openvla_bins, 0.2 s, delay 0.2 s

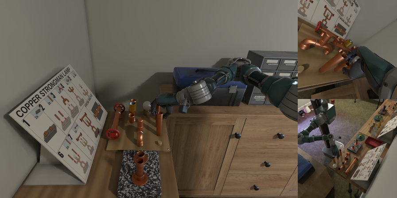R 46 71 807, -24 71 66, -84 -49 22, 24, tips 15 29 123, 23 69 125, 6 68 124, -10 40 65, -21 39 59. Base. Camera 1327, 3 -88 -46

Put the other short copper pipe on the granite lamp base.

128 128 128 128 128 128 80 128 122 130 128 130 129 128 130 129 128 128 129 128 128 129 128 128 128
